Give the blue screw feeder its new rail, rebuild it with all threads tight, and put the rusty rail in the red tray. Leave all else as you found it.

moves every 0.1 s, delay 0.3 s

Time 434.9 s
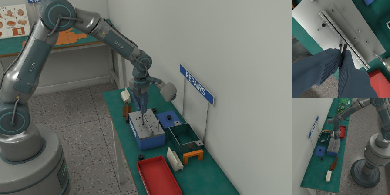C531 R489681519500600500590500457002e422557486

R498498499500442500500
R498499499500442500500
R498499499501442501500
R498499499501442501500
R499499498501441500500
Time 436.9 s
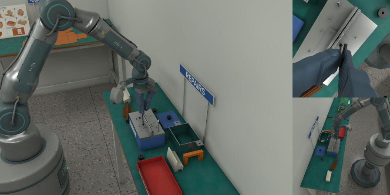C531 R489681518500600500444500417002e422556486

R499498499500495500500
hold
hold
R499500499
R499501499500499500500
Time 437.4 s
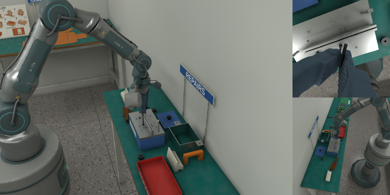C531 R489681518501600500471500404002e422556486

R499501499
R499501499
hold
R499501499
hold
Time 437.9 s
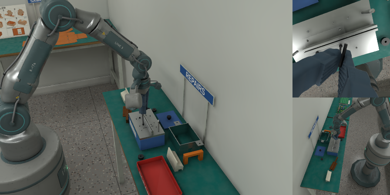C531 R489682518500600500472500404002e422557486

hold
hold
R499499499501525500500
R498499499500549500500
R498499499500558500500
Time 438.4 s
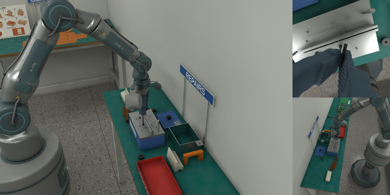C531 R489683518500600500471500404002e423557486

R498499499500558500500
R498499499501558500500
R498499499501558500500
R498499500501558500500
R499499500500558500500
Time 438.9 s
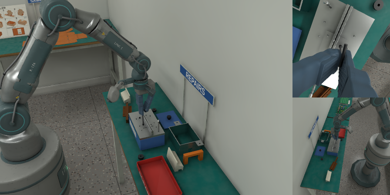C531 R488683518501600499403501475003e422557486

R499499500500558500500
R499499500501558500500
R499499500501558499500
R499499500500558499500
R500499501500558499500
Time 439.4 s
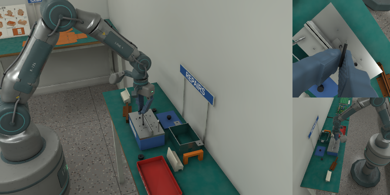C531 R488683518499600499435501576003e423557487

R500499500500558499500
R500499500500558499500
R500499500500558499500
R500499499500558499500
R500499499500558499500
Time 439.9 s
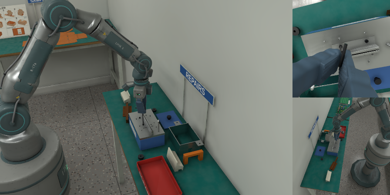C531 R488683519499600499539501592002e423557487

R500499499500558499500
R500499499499558500500
R500499498500558500500
R500499498500558500500
R500499498499558500500
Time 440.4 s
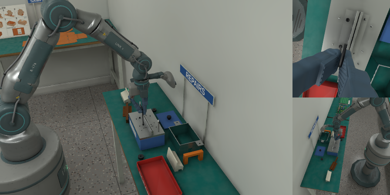C531 R489683519499600501600501506002e423557486

R500499498499554500500
R499499499499533500500
R499498499
hold
R499498499500500500500
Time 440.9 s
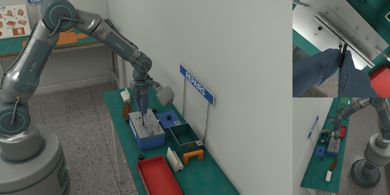C531 R489683519500600501563500423002e423557486

hold
hold
R499496499500498500500
R499494499500494500500
R499495499500488500500
R499497499501480500500
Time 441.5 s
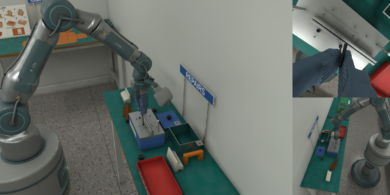C531 R489683519500600500563500423002e423557486

R499498500501465500500
R499498500500450500500
R498498500500443500500
R498499500501442500500
R498499499501442500500
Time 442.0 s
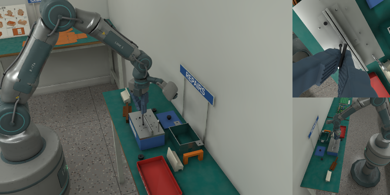C531 R489682519500600500594500467002e422557486

R498499499501442500500
R498498499501442500500
R498498499500441500500
R498498498500441500500
R498499498500442500500
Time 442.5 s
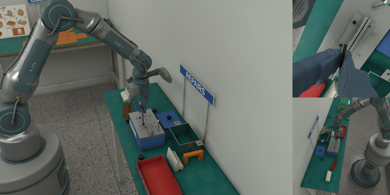C531 R488682519500600500571500570002e422557486

R499499498501442501500
R499499498500441501500
R499499498500441500500
R499498498500442500500
R499498498500442500500
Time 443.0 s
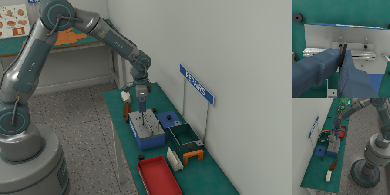C531 R488682518500600499457500591002e422556486

R500499498500441500500
R500499498500441500500
R500499498500442500500
R501498499499442500500
R501498499499441500500
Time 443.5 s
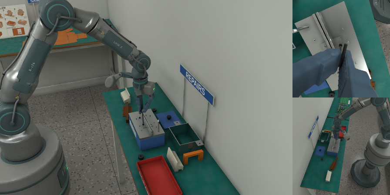C531 R488682518501600500401501513002e422556486

R500499499500441500500
R500499499500444500500
R500499499500455499500
R499499500500469499500
R499499500500484500500
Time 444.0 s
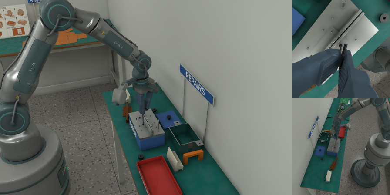C531 R489682518500600500444500417002e422556486

R499499499500495500500
hold
R499499499501500500500
hold
hold
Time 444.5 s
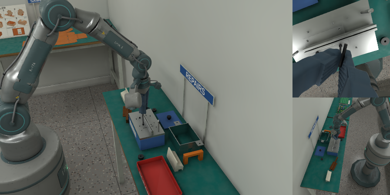C531 R489682518501600500471500404002e422556486

hold
R500500499
hold
R499500499500499500500
R499500499
R499501499
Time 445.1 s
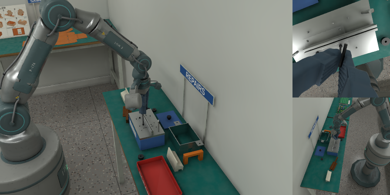C531 R489682518501600501471501404002e422557486

hold
hold
hold
R499499499500525499500
R498500499500550499500
